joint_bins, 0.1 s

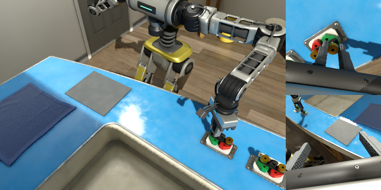R joints 8 58 58 138 -51 92 -3, 250 -246 323, 46 77 -44, 86 -50 2, 110. L joints 68 98 -73 97 -87 86 -37, 318 542 72, 0 0 -100, -59 -81 0, 23. Torso joints 395. Base. Camera 784 671 688, -48 -51 -72, -71 70 -3

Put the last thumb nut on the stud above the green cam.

128 128 128 128 128 128 128 255 127 128 127 128 128 126 128 1 128 128 128 128
